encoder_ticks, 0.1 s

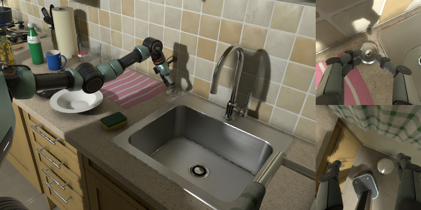R joints 14 109 134 -86 69 -25, 435 -362 1074, 43 -4 -90, -31 -94 -11, 126, tips 0 -75 146, 12 74 147, -12 74 147. L joints 63 39 41 -157 84 -103, 669 629 959, 42 12 -90, 29 -96 0, 31, tips 0 25 145, 12 -23 146, -12 -23 146. Torso joints 632. Camera 487 -561 1593, 9 84 -53, 100 -8 3
2202,3291,3573,1066,2838,1764,126,0,-75,146,12,74,147,-12,74,147,2766,2490,2519,265,3001,880,31,0,25,145,12,-23,146,-12,-23,146,632

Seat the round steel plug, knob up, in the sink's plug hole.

2204,3289,3573,1065,2840,1764,126,0,-75,146,12,74,147,-12,74,147,2788,2479,2453,250,2954,862,18,0,22,144,12,-21,146,-12,-21,146,632
